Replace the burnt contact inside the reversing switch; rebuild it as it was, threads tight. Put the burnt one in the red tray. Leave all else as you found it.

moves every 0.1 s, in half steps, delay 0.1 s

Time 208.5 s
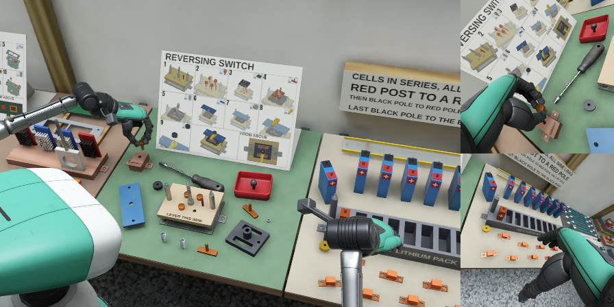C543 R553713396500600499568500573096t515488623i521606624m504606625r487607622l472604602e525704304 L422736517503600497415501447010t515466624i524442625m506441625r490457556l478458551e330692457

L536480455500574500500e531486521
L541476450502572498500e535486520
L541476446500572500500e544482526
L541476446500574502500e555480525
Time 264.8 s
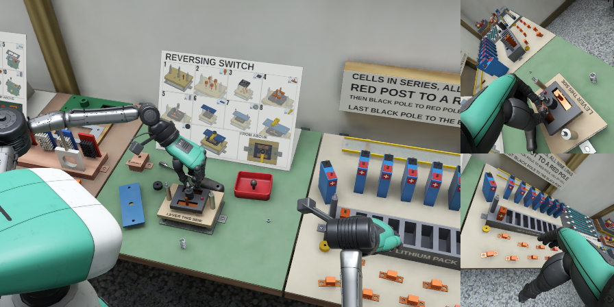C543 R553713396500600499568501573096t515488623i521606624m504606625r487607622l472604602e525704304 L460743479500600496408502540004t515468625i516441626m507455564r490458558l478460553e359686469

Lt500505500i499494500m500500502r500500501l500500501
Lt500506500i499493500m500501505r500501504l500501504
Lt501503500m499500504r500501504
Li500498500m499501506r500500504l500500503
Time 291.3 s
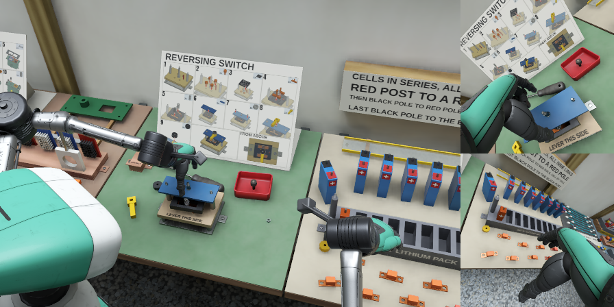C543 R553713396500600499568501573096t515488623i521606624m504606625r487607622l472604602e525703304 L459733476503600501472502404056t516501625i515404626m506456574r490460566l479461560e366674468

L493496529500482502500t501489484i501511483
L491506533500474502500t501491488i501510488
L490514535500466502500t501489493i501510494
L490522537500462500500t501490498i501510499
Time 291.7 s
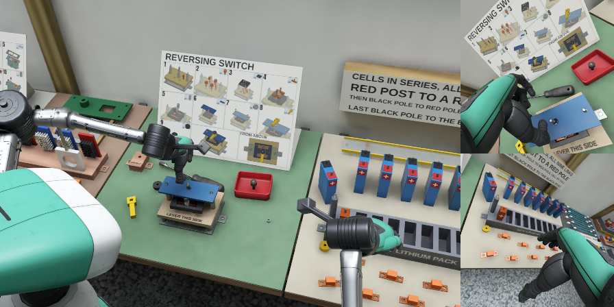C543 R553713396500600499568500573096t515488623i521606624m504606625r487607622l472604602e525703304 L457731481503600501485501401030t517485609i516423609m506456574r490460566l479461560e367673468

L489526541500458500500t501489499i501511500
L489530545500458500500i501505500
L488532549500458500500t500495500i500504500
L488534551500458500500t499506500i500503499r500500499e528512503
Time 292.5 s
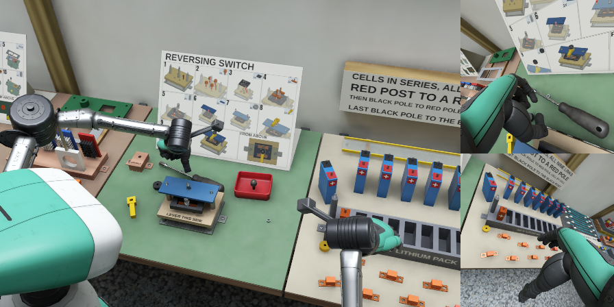C543 R553713396500600499568500573096t515488623i521606624m504606625r487607622l472604602e525704304 L452744500503600501543499410012t517474606i518438607m506457573r490460565l479460558e378678469

L490526539499458504500t500499499i500502499l500501500
L491524533499462504500t500498500i500499500
L493528529502468502500i500499500
L494532527502478502500
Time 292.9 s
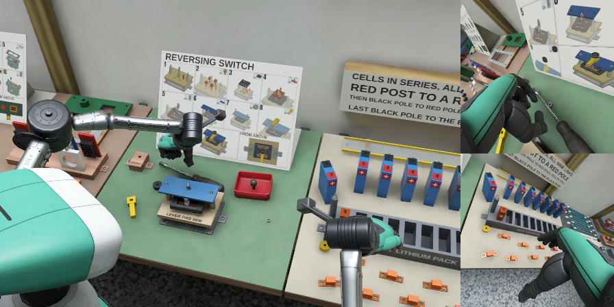C543 R553713396500600499568500573096t515488623i521606624m504606625r487607622l472604602e525704304 L450750508500600500568500427009t517471606i518437607m506457574r490460566l478461559e386683469

L492536525500488500500e516516499
L495536517e510514500
L498532512500498500500e509510497
L499528506e508514499
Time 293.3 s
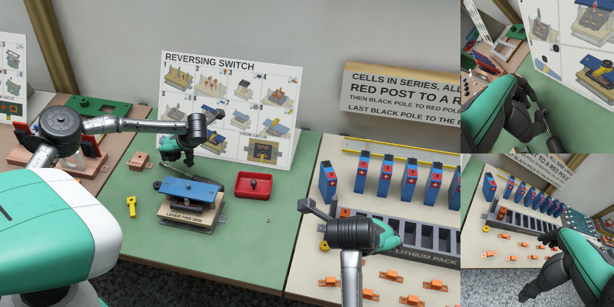C543 R553713396500600499568501573096t515488623i521606624m504606625r487607622l472604602e525704304 L449757513500600500576500435008t517469606i518436608m506457574r490460566l478461559e390686469

L498522502e504512501
L498514500
hold
hold
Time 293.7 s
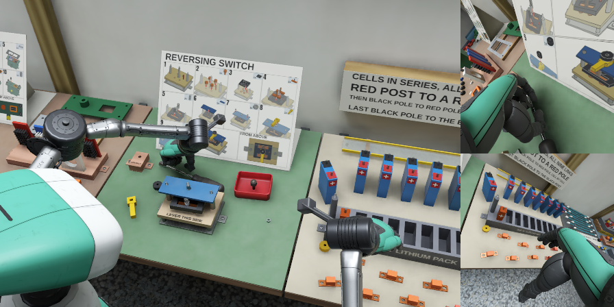C543 R553713396500600499568501573096t515488623i521606624m504606625r487607622l472604602e525704304 L449762514500600500576500435008t517469606i518436608m506457574r490460566l478461559e391689469

hold
L500504500500494500500
L498508502500488500500
L498512502500488500500
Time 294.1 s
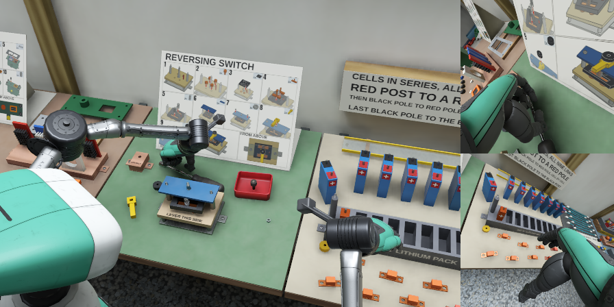C543 R553713396500600499568500573096t515488623i521606624m504606625r487607622l472604602e525704304 L449762514500600500578500437008t517469606i518436608m506457574r490460566l478461559e392689469

L498512500502492498500
L500514500
L500514500
hold
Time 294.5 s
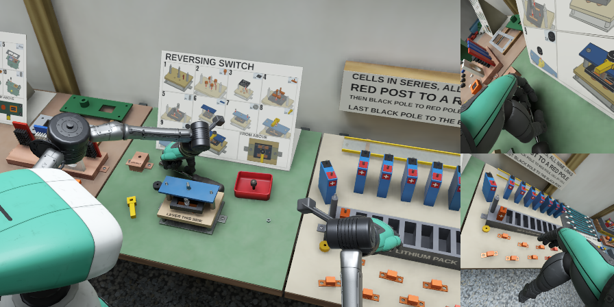C543 R553713396500600499568501573096t515488623i521606624m504606625r487607622l472604602e525704304 L448765514500600501581500441008t517469606i518436608m506457574r490460566l478461559e393691469

L500502500
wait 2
L496500497500502500500
L495500493
L495500491500504500500
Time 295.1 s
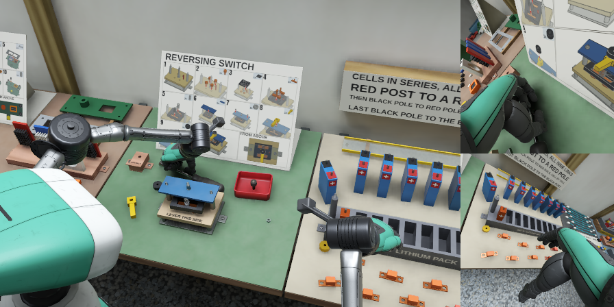C543 R553713396500600499568501573096t515488623i521606624m504606625r487607622l472604602e525704304 L448766514500600501580500440008t517469606i518436608m506457574r490460566l478461559e393691469

L497500491500506500500
L495500493500506500500
L495502493498504500500
L497504495
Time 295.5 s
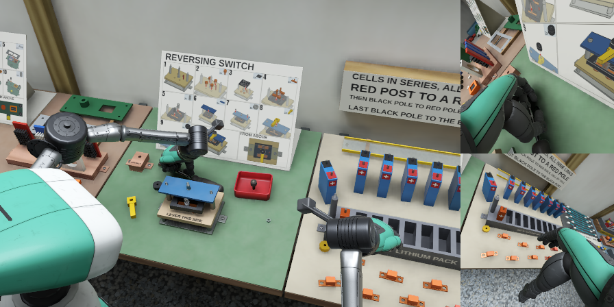C543 R553713396500600499568501573096t515488623i521606624m504606625r487607622l472604602e525704304 L448766513500600501579500438008t518469606i518436608m506457574r490460566l478461559e391691469

L501506496
hold
hold
L500502500
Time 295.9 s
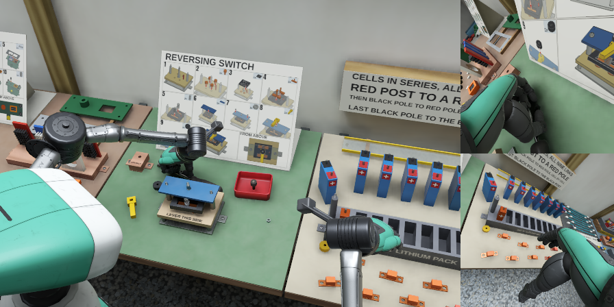C543 R553713396500600499568500573096t515488623i521606624m504606625r487607622l472604602e525704304 L447767512501600500578500437008t518469606i518436607m506457574r490460566l478461559e390691469

hold
Lt500498500i500502501
Lt500495500i500504501
hold
Li501505500
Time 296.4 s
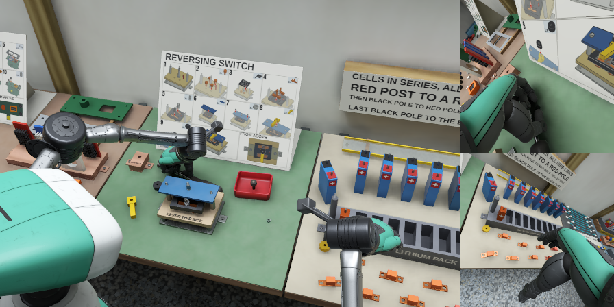C543 R553713396500600499568500573096t515488623i521606624m504606625r487607622l472604602e525704304 L447767512500600500578500437006t518468607i518438608m506457574r490460566l478461559e391691469

Li501505500
Lt500499500i501505500
Lt500498500i500505501
Lt500501499i500501499m500500499r500500499
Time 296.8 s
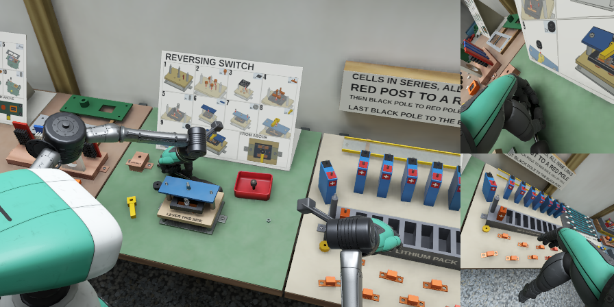C543 R553713396500600499568500573096t515488623i521606624m504606625r487607622l472604602e525704304 L447767512500600500578500437000t518465607i519442608m506457574r490460566l478461559e391691469

Lt500500498m500500497r500500497l501499498
Lt500497498i500503498m500500497
Lm500500497r500500497l501500497
Lm500500497r500500497l500500498
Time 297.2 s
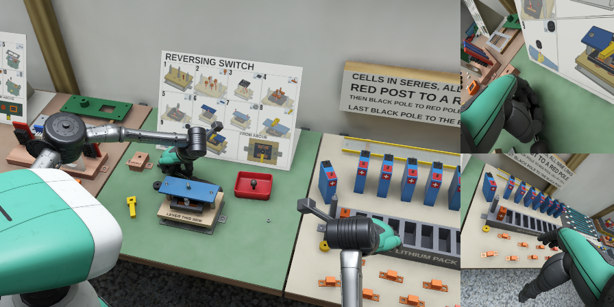C543 R553713396500600499568501573096t515488623i521606624m504606625r487607622l472604602e525704304 L447767512500600500578500437000t518465606i519443607m506457572r490460564l479461558e391691469

Lm500500497l500500498
L500500500r500499498l500499498
L500492500
L500482500
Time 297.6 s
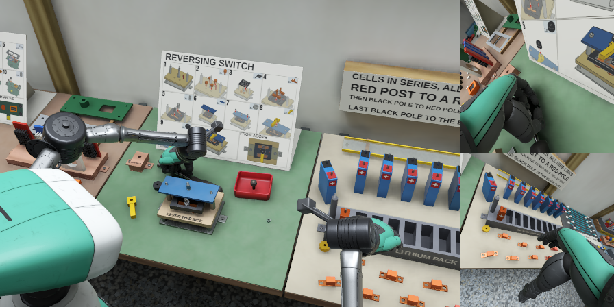C543 R553713396500600499568500573096t515488623i521606624m504606625r487607622l472604602e525704304 L447767512500600500578500437000t518465606i519443607m506457568r490460561l479461555e391691469

L500474500
L500472500
L500470500
L498468498e496480499
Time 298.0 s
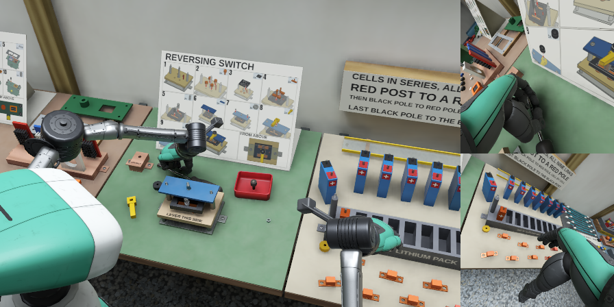C543 R553713396500600499568501573096t515488623i521606624m504606625r487607622l472604602e525704304 L447763512500600500578500437000t517465606i519444608m506457568r490459560l479460554e390689469

L497458491e494472499
L497446483500498502500
L494442463500486502500
L493444442500472500500
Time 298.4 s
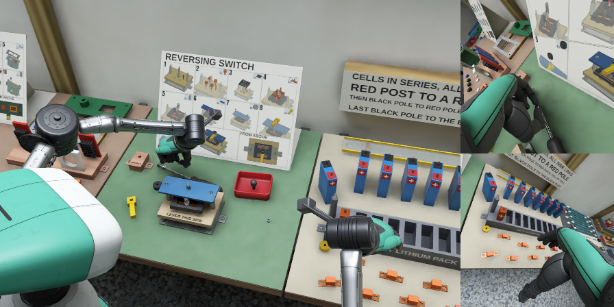C543 R553713396500600499568501573096t515488623i521606624m504606625r487607622l472604602e525703304 L447754510500600500578500438000t517465606i519444608m506457568r490459560l479460554e388684469

L492446424500464500500
L490448413500462500500e503460492
Re500500500 L491448409498462500500e507440485
L488448411498460502500e508432479
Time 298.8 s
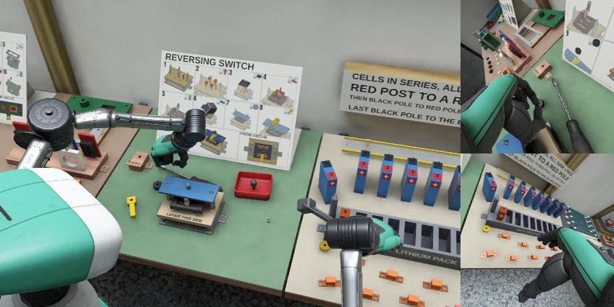C543 R553713396500600499568501573096t515488623i521606624m504606625r487607622l472604602e525703304 L445743496501600501590500456000t517465606i519444608m506457568r490459560l479460554e387679468

L489460417498462502500e510438477
L491476432498468502500e510446477
L495502457498480500500e511466484
L497522481
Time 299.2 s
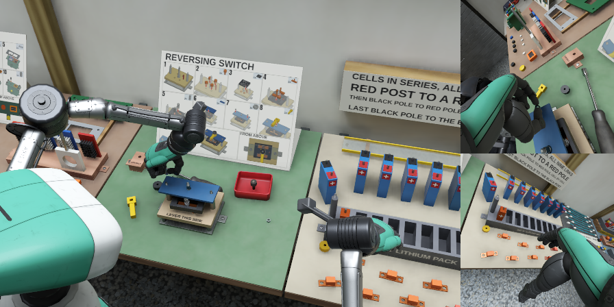C543 R553713396500600499568500573096t515488623i521606624m504606625r487607622l472604602e525703304 L443735479500600501598500480000t517465606i519444608m506457568r490459560l479460554e388666464

L499520496
L500508500
hold
hold
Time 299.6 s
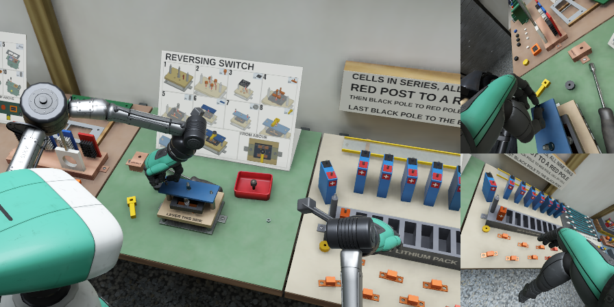C543 R553713397500600499568501573096t515488623i521606624m504606625r487607622l472604602e525704304 L443738477500600500599500483000t517465606i519444608m506457568r490459560l479460554e389665463

L500502500504500501500e507488493
L500506500508500499500e512476486
L502506498511500498500e518460475
L500504498511500498500e521454469
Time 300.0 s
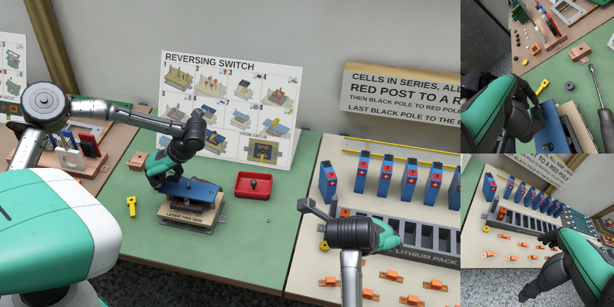C543 R553713396500600499568500573096t515488623i521606624m504606625r487607622l472604602e525703304 L443739477500600503599500483000t517465606i519444608m506457568r490459560l479460554e390663462

L498502500508506499500
L498502500506516499500e500480488
L498504502502524498500
L500502502502528500500
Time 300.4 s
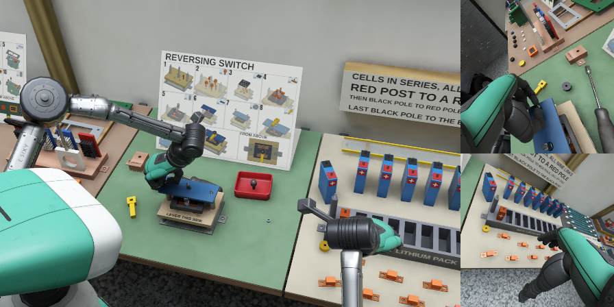C543 R553713396500600499568500573096t515488623i521606624m504606625r487607622l472604602e525703304 L443740477501600508598500480000t517465606i519444608m506457568r490459560l479460554e393656458

L500504500500528500500e485502506
L500504498500528500500e478510513
L500504500500528500500
L500504500500530500500e478512513
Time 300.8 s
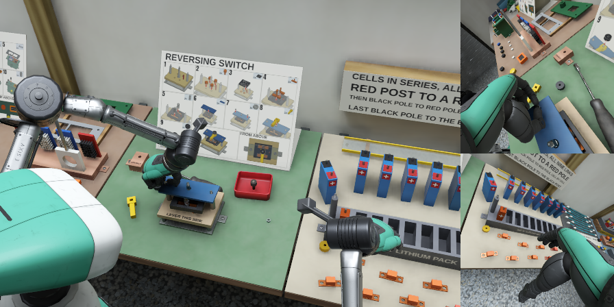C543 R553713396500600499568501573096t515488623i521606624m504606625r487607622l472604602e525704304 L443740477504600509592500461000t517465606i519444608m506457568r490459560l479460554e389656459

L500504500496528501500t501498500i501503498m500499499r500499499e475518516
L500502500493526503500
L500502500493524505500
L502500500493524505500
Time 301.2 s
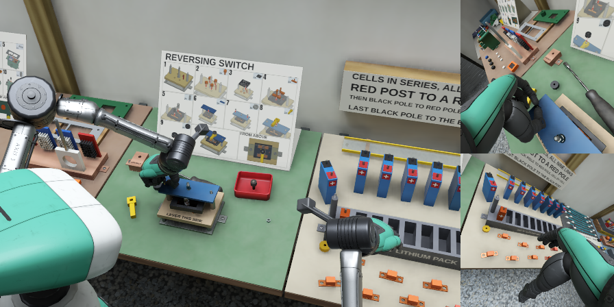C543 R553713396500600499568500573096t515488623i521606624m504606625r487607622l472604602e525704304 L443741477505600507583500444000t518465606i519444607m506456567r490459560l479460554e385659461

L502500500493524507500
L502500500493522507500e491510507
L502500500495514503500
hold
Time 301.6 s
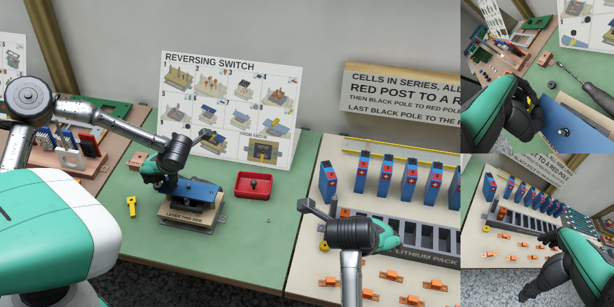C543 R553713396500600499568500573096t515488623i521606624m504606625r487607622l472604602e525704304 L443741477501600501572500430000t518465607i519444607m506456567r490458560l479460554e383659462

hold
hold
L500500500500524500500t500497498i500504498e480512509
L500500500500550500500t500496498i501505498m500500498r499500499l500499499e457522515
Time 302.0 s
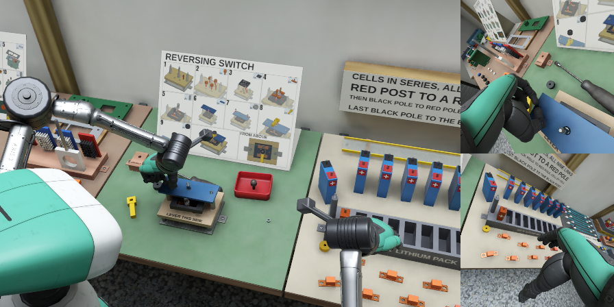C543 R553713396500600499568500573096t515488623i521606624m504606625r487607622l472604602e525704304 L443741477500600500569500427000t518464607i519443607m506456567r490458560l479460554e382660462

L500500500500578500500m500500497r499499498l500499498e426534520
L500500498500596498500r500499497e408552519
L502500498498606498500m500500498l500499498e386568516
L502500500498608498500r500499498
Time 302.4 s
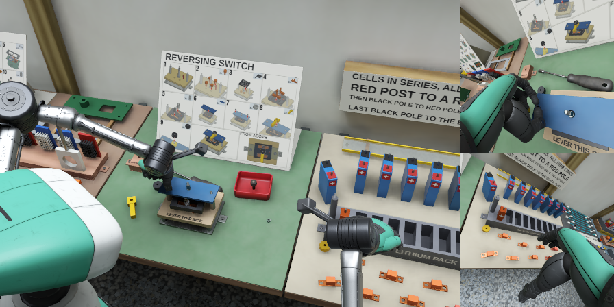C543 R553713396500600499568501573096t515488623i521606624m504606625r487607622l472604602e525704304 L443740478500600500534500406000t518464607i519444608m507456565r490458558l478459553e369667466

L502500500500610498500m500499499
L500500498501608496500e396564479
L500500500501606496500
L500502500500604498500
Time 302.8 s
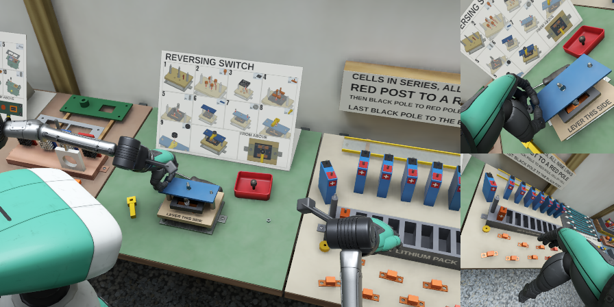C543 R553713396500600499568500573096t515488623i521606624m504606625r487607622l472604602e525704304 L443740478500600500451499413000t517464607i519444608m506455563r490457556l478458551e346680464

L500502500500600498500
L500502500501594496500
L500500500501592496500
L500500500500592498500
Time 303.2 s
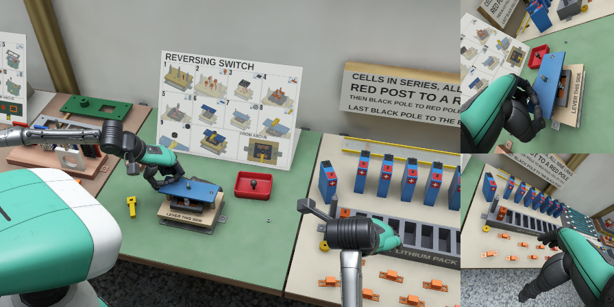C543 R553713396500600499568500573096t515488623i521606624m504606625r487607622l472604602e525703304 L443741478499600500406499466000t518465606i519444608m506455563r490457556l478458551e336687461

L502502500500596500500
L502502500500602500500
L502500498500606500500
L502500498498608500500
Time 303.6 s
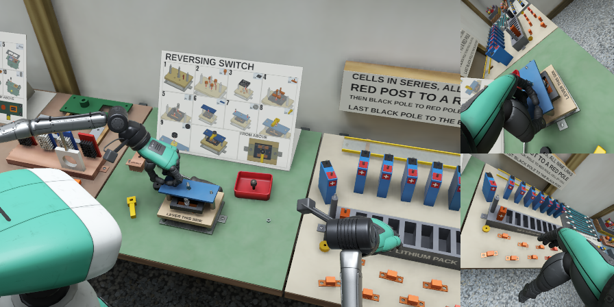C543 R553713396500600499568500573096t515488623i521606624m504606625r487607622l472604602e525703304 L443741478500600501403499525000t518465607i520444608m506455563r490457556l478458551e342687464

L500500498498608502500e594494530
L500500498500608502500
L500500498500610502500e603492517
L501500496500610502500
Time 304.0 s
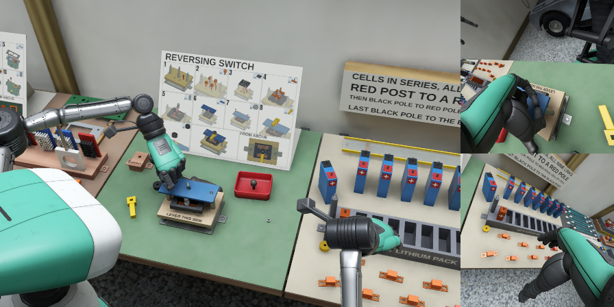C543 R553713396500600499568500573096t515488623i521606624m504606625r487607622l472604602e525704304 L443741477500600501455499589000t518465607i520444608m506455563r490457556l478458551e359686469

L501502496500610502500e597484502
L500502498500610502500
L500500498499602504500e576490494
L500500498499584504500
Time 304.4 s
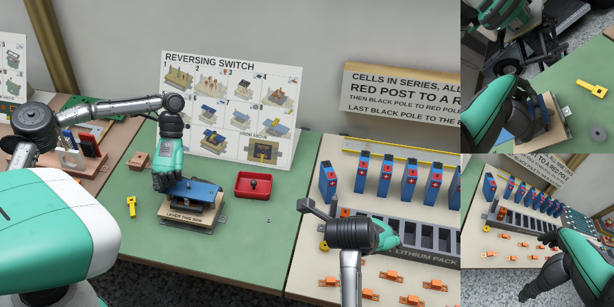C543 R553713396500600499568500573096t515488623i521606624m504606625r487607622l472604602e525703304 L443741477502600501531499595000t518465606i520444607m506455563r490457556l478458551e378684470

L500500498499560504500
L500500498500532502500
hold
hold
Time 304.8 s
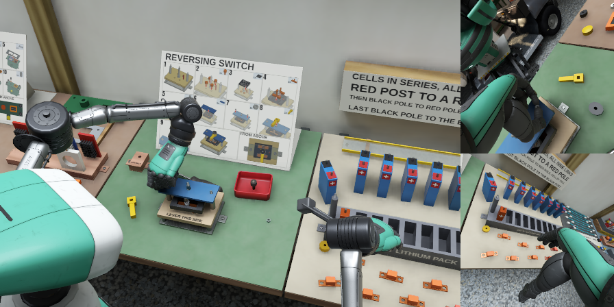C543 R553713396500600499568500573096t515488623i521606624m504606625r487607622l472604602e525704305 L443741477501600500569500573000t518465606i520444608m506455563r490457556l478458551e385683470

L500502498502498502500t500497499i500504498
L502504498502492502500t500499499i500502499
L502504498500472502500t500501500i500499500e494500501
L502504500500448500500
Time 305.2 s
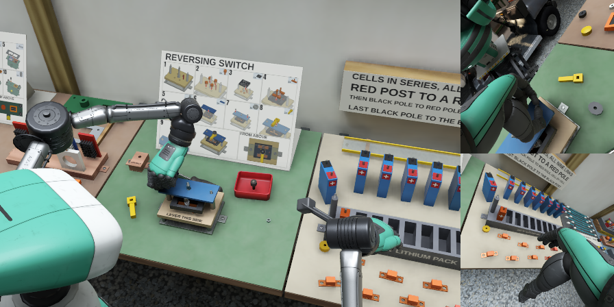C543 R553713396500600499568500573096t515488623i521606624m504606625r487607622l472604602e525704305 L443741477500600500568500574001t518465606i519444607m506455563r490457556l478458551e385683470

L500502502500420500500t500502500i500498500e457500505
L500500500500400500500t500503501i500497500
L500496500500390500500t500503500i500497500
L498498500498386500500t500501500e407506499
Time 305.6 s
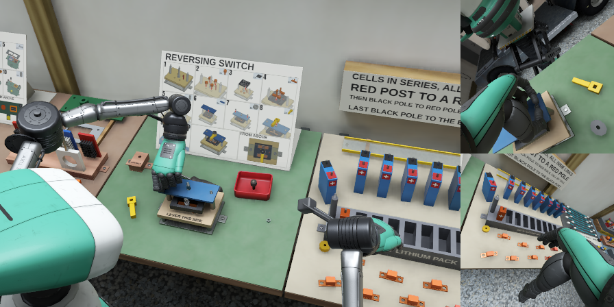C543 R553713396500600499568501573096t515488623i521606624m504606625r487607622l472604602e525703304 L444742477500600501523499597004t519467606i519442607m506455563r490457556l478458551e377684470

L500498502498386500500i499498500m500501505r500502503l501502502
L500498500498386500500t499499500m500500506r500501503l500501503
L500496500498386500500m500500506r500502506l500502505e397502475
L498496500500386498500m500500505r500500504l500501503
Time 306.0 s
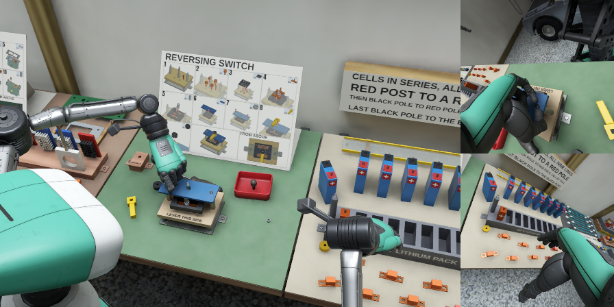C543 R553713396500600499568501573096t515488623i521606624m504606625r487607622l472604602e525704305 L444742477499600501454499589006t518468606i519439607m507455566r490458558l478459552e357685469

L498498500500392498500m500501505r500500502
L498500498498396498500r500500502l501500502
L500498500498402500500
L500498500500408500500r500500502
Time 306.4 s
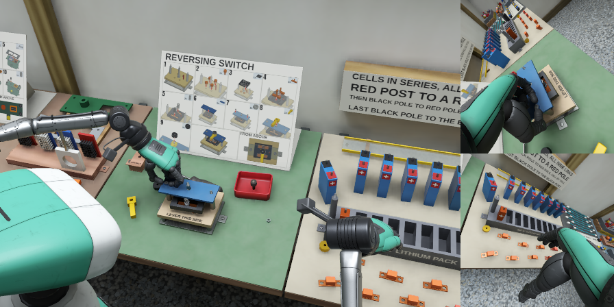C543 R553713396500600499568501573096t515488623i521606624m504606625r487607622l472604602e525704304 L443742478499600500402499521005t518468606i518438607m507456573r490459562l478460556e340687463

L500500500500410500500r500500502l500500502
L500500500500408500500m500500501
L500500500500406502500
L500498500500398502500r500501501
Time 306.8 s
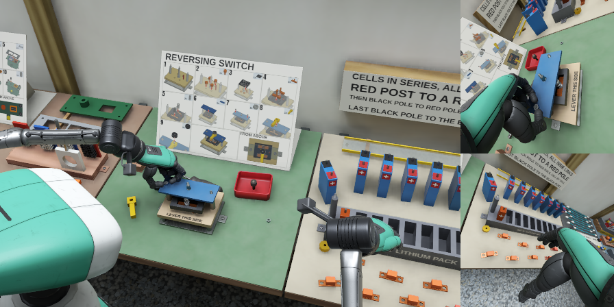C543 R553713396500600499568501573096t515488623i521606624m504606625r487607622l472604602e525704304 L443742478500600500410500457005t518468606i518438607m507456574r490459565l478461559e336688461

L500500500499390504500
L500500502501386504500
L502500502501386504500
L500500500501386504500e618466521
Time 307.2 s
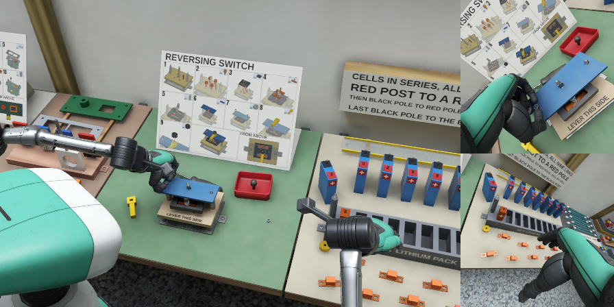C543 R553713396500600499568500573096t515488623i521606624m504606625r487607622l472604602e525704304 L443741478501600499455500411005t518468606i518438607m507456574r490460566l478461559e349683466

L498500498501386504500
L498498500501386504500e608480508
Re500498500 L498500498499386504500e602468494
L496500497499384504500e590454484
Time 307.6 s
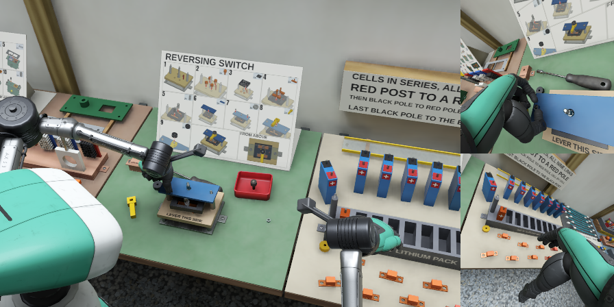C543 R553713396500600499568500573096t515488623i521606624m504606625r487607622l472604602e525704304 L443741478501600500542500409005t518468606i518438607m507456574r490460566l478461559e370678469

L498498498499386504500e578460480
L500496498500404502500e559480485
L500498498500426502500e538486488
L498500498500458500500e524484490
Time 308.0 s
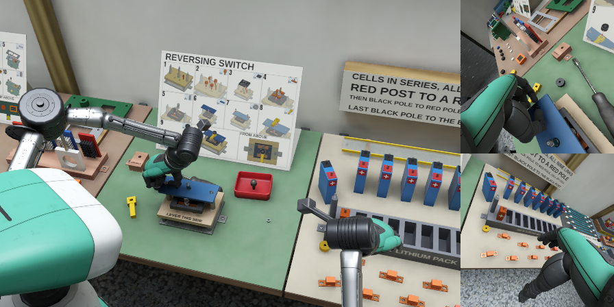C543 R553713396500600499568501573096t515488623i521606624m504606625r487607622l472604602e525703304 L443741477500600500593500464005t518468606i518438607m507456574r490460566l478461559e386671466

L498500498500484500500
hold
hold
Lt500498500i500502500
